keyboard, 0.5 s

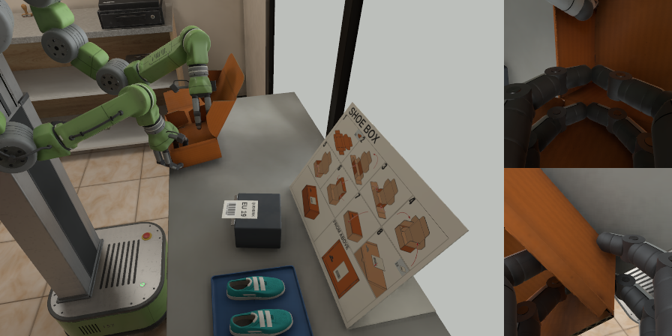R -249 632 824, 24 95 20, -42 29 -86, 15, tips 19 -16 143, 18 15 143, -18 13 144, -18 -8 142. L -162 543 884, 7 88 -47, -14 47 87, 0, tips 18 9 144, 18 -5 142, -18 -7 143, -18 6 142. Base. Camera 658, -1 63 78, 100 2 0

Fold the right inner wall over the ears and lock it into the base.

R> x15 L> d2 f7 s13 k2 thumb 0 1 4 index 0 -6 6 middle 0 -5 6 ring 0 6 6
